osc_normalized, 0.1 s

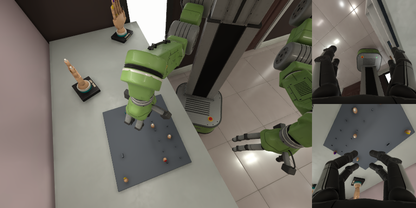R 568 -326 175, -2 -15 -99, 97 -23 1, 26, tips 19 -21 146, 18 21 146, -18 21 146, -18 -22 146. L 562 106 101, 0 0 -100, 0 -100 0, 126, tips 18 74 147, 18 -74 147, -18 -74 147, -18 74 147. Base. Camera 752 -218 638, -47 -13 -87, -24 97 -1

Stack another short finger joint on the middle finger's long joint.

[0.000, 0.127, -0.070, -0.005, 0.009, 0.029, 0.58, 0.000, 0.000, 0.000, 0.000, 0.000, 0.000, 0.000, 0.000, 0.000, 0.000, 0.000, 0.000, -0.001, 0.002, 0.001, 0.000, 0.000, 0.000, -1.00, 0.000, 0.000, 0.000, 0.000, 0.000, 0.000, 0.000, 0.000, 0.000, 0.000, 0.000, 0.000, 0.000, 0.000, 0.000]
